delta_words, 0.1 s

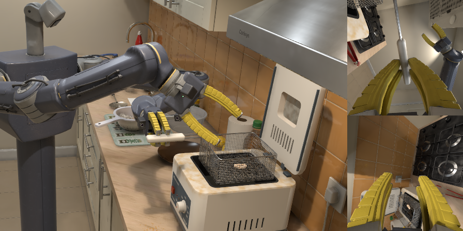R 155 380 928, 83 55 -11, -56 79 -23, 61. L 12 542 1198, 29 0 -96, -4 -100 -1, 15. Camera 873, 3 36 93, 100 -8 0

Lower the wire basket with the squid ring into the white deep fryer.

R close 1 L down 36 tipright 1 close 12
